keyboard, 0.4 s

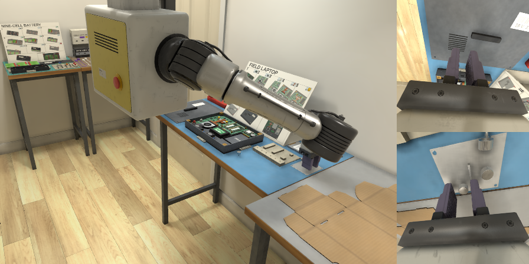R 434 593 978, 0 100 0, 83 0 55, 26. L -77 499 1507, 0 100 0, 83 0 55, 15. Base. Camera 624, 1 44 90, 100 -3 0

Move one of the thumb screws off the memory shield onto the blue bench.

R> f6 x26
